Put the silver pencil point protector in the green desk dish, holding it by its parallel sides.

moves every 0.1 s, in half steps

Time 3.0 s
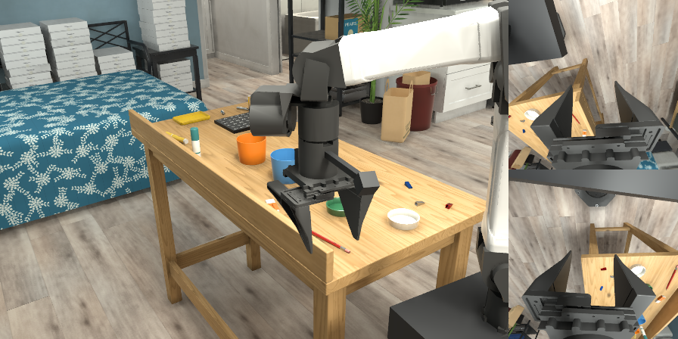C524 R642605473500600500409500458075 L523599398499600499409498458075

L500500500500500500460
L507504513500504500460
L521508534502512499465
L537514561504522499500
L550518582506530498500
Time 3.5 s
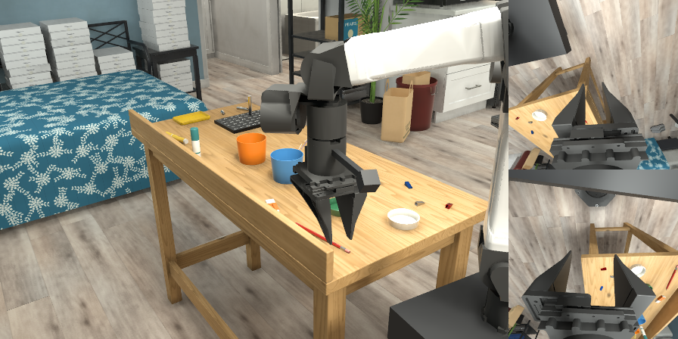C524 R642605473500600500409500458075 L528601406500600500406500467031

L560524596508534498500
L566530603508536498500
L570530604508536498500
L573528607508538498500
L573524607508538498500
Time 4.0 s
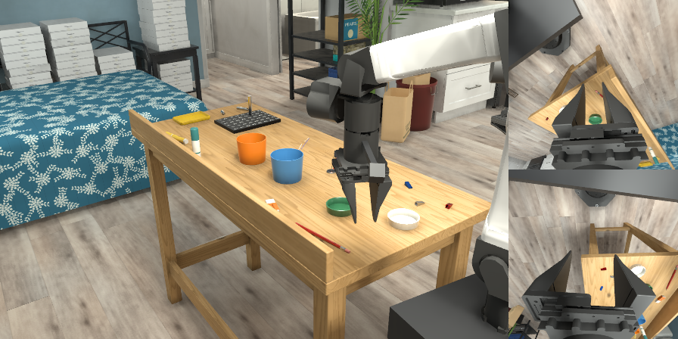C524 R642605473500600500409500458075 L543608430502600507400502497031

L567522605506536498500
L564524603505536497500
L563526606505536497500
L563526608508538498500
L565524607508538498500
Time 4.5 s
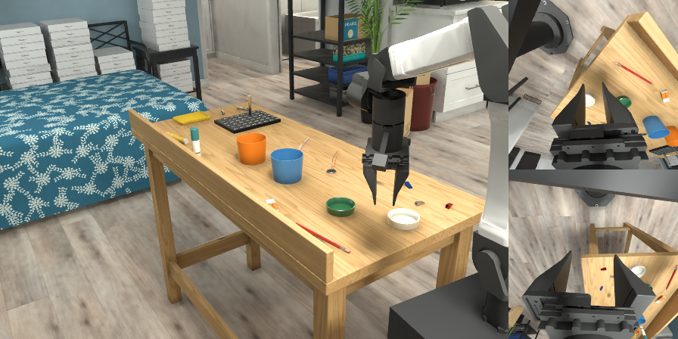C524 R642605473500600500409500458075 L558614454506599511404503527031

L569524606508538498500
L571526606506536498500
L569528606506538498500
L565528607505538497500
L563530608507538496500
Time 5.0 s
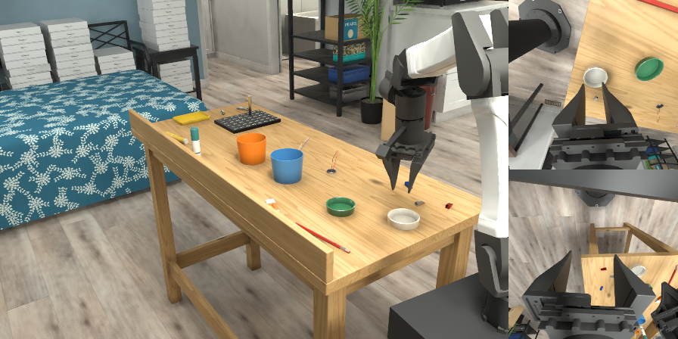C524 R642605473500600500409500458075 L574619478512598513416503554031

L561530608507538496500
L562534604506538498500
L564538601506538498500
L561546590506540498500
L554554571505540497500
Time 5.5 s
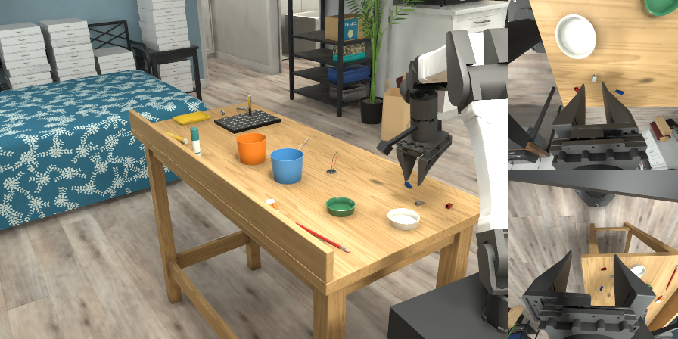C524 R642605473500600500409500458075 L588628502517597515436499577031

L537554546503534497500
L521546524503528497500
L511530510504520499500
L505518505
L504512501
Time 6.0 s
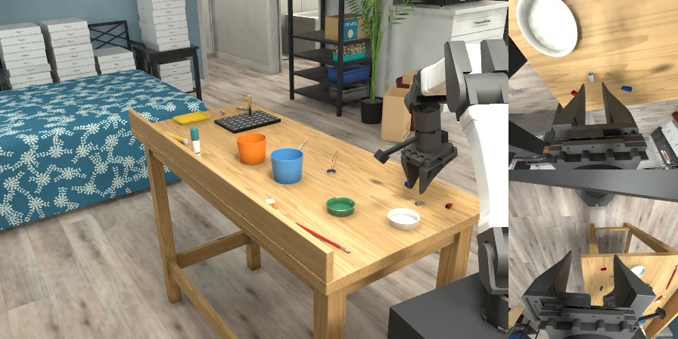C524 R642605473500600500409500458075 L591635506521597515450497586031

hold
hold
L504508499
L508522500498502499500
L512534499497502497500
L514542498498502494500
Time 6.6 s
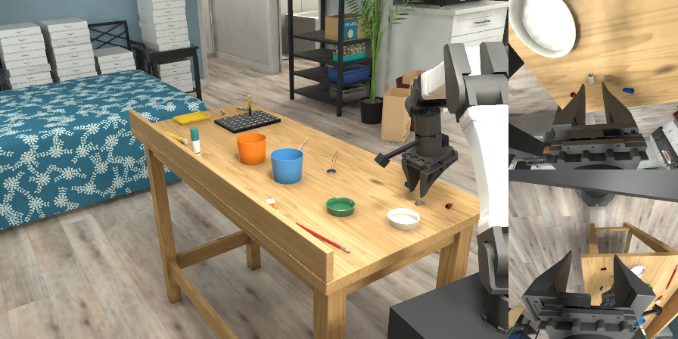C524 R642605473500600500409500458075 L592638507521597514450498587031

L512542497498502494500
L510534499498502494500
L508524500
L508516498499502496500
L503512497
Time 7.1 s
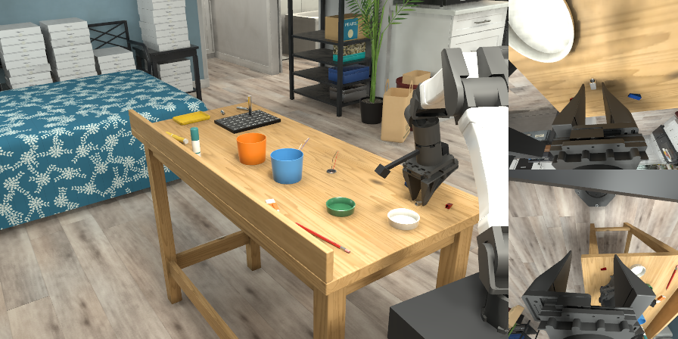C524 R642605473500600500409500458075 L594644507525596514451500587031

hold
hold
L499508498
hold
L503508497499500498469
hold
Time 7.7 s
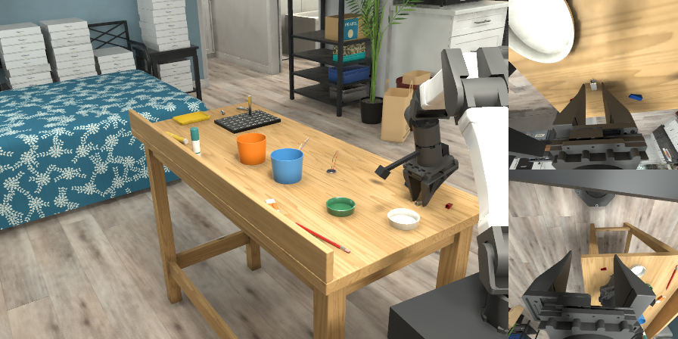C524 R642605473500600500409500458075 L594644507525596514450500587019

L503506497
hold
L499500498498500501500
L499482496
L493458496
L477434498
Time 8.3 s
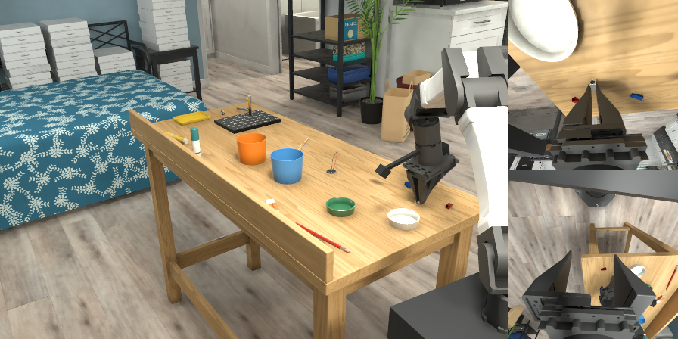C524 R642605473500600500409500458075 L594642506525596513450502587009

L451418500
L416434501
L390460500
L379480494
L380484492504500499500
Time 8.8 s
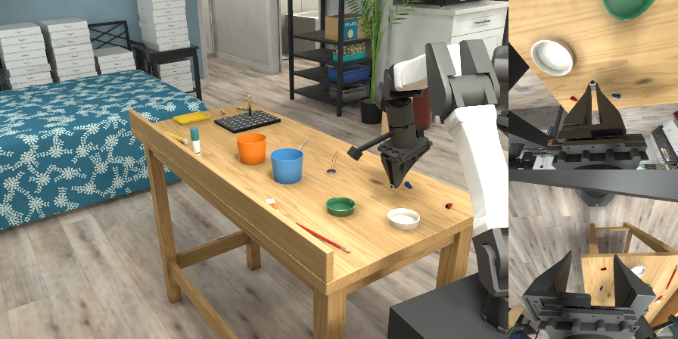C524 R642605473500600500409500458075 L574631505525596513450501587009

L380494490
L383504489
L396518490
L417528493
L445530494
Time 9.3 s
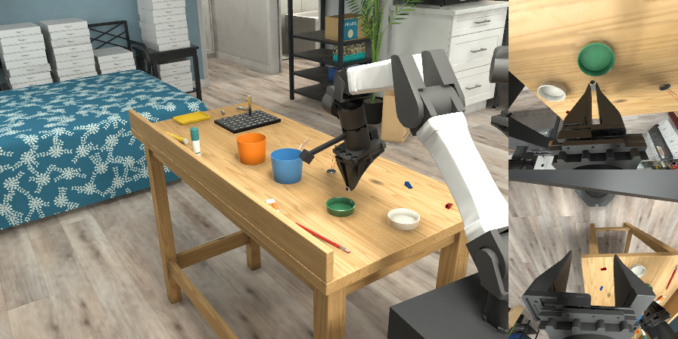C524 R642605473500600500409500458075 L549632504525596515450500587009

L468526496500500500500
L487518497
L496512499
hold
hold
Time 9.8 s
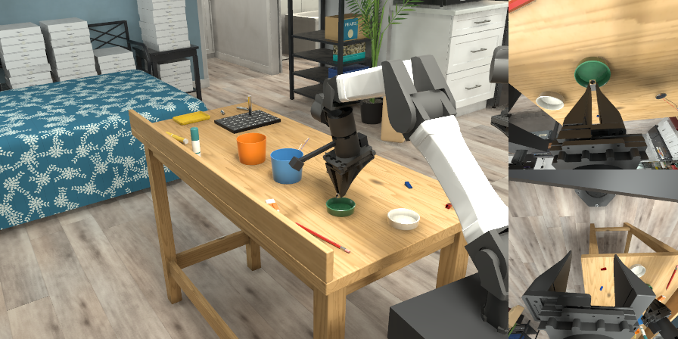C524 R642605473500600500409500458075 L545635503525596515450499587009

hold
L497520495
L494534493
L496544493500500500500
L497542495
L497536497
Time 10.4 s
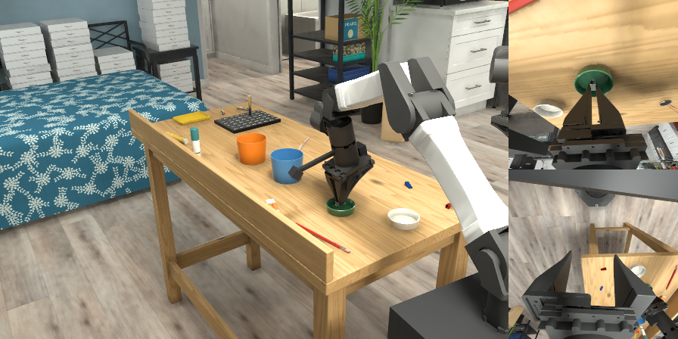C524 R642605473500600500409500458075 L544641502524596515450499587009

L498522499
L498514501501500502500
hold
L497510495500500500500
hold
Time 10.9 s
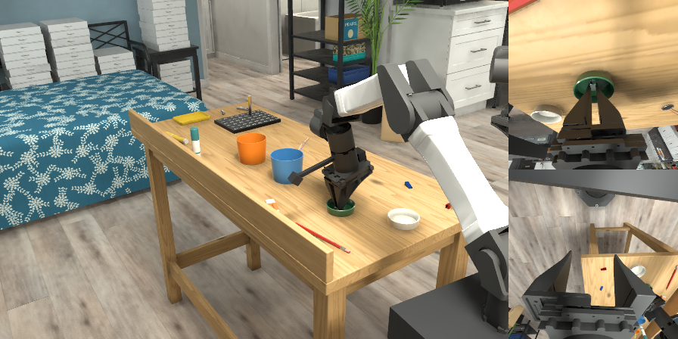C524 R642605473500600500409500458075 L544643503524596516450498587009

hold
L500500500500500500500
hold
hold
hold
L498500501500500500518
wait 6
L499488498
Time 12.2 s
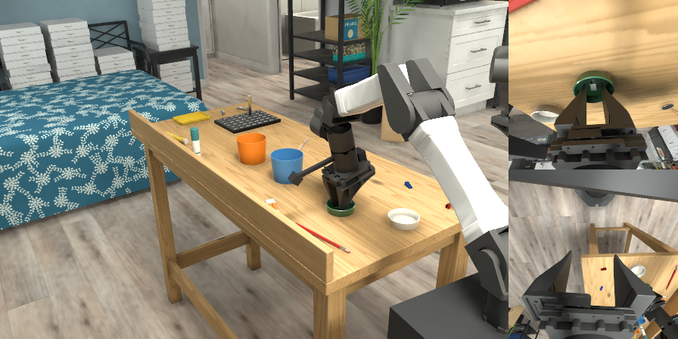C524 R642605473500600500409500458075 L544643503524596516450498587027

L501474496498500501500
L503446487
L503418479
L517406462
L529414443
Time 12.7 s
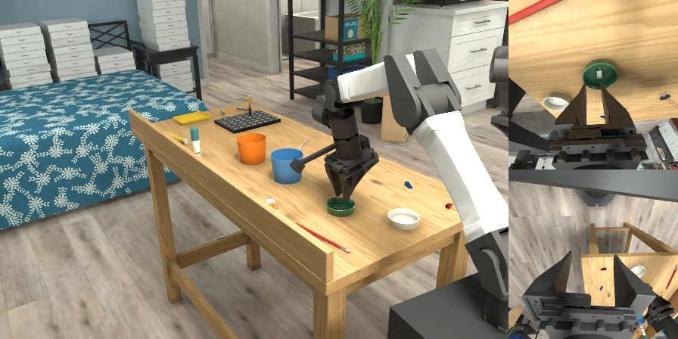C524 R642605473500600500409500458075 L546632499524596515451499587027

L531434430
L528448435
L522462451
L517470462
L511480479500500500500
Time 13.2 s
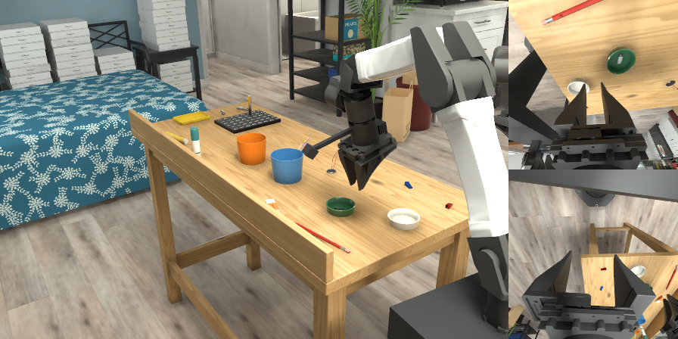C524 R642605473500600500409500458075 L551620486524596515450499587027

L506488490
L503494497
hold
hold
hold
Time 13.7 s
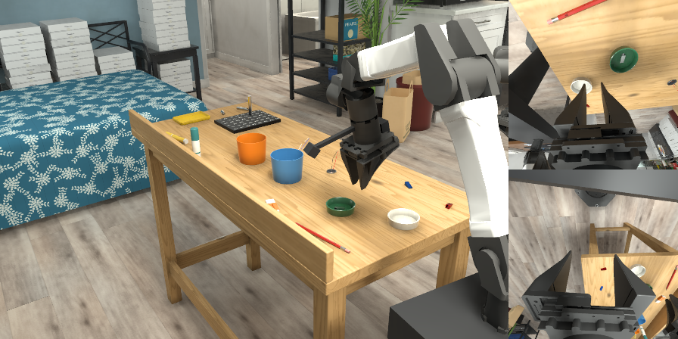C524 R642605473500600500409500458075 L552619485524596515450499587027

hold
hold
hold
hold
hold
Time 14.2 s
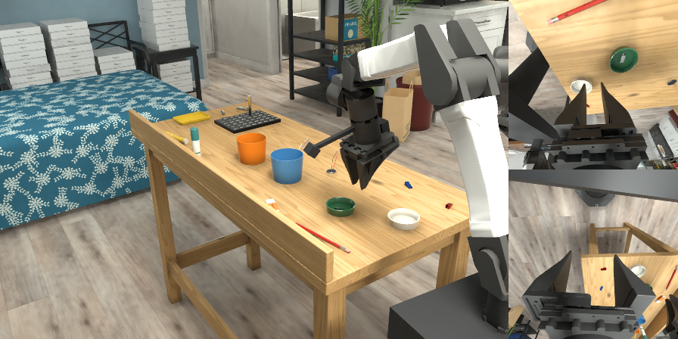C524 R642605473500600500409500458075 L552620485524596515450499587027

done
